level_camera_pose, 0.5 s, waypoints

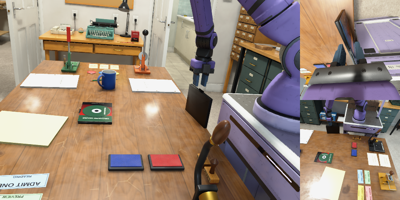R 256 336 1058, 1 100 -5, 97 0 22, 28. Camera 499, 4 38 92, 100 -10 0
R564584514501600495597500522028

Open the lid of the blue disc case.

R566588514501600495597501522028
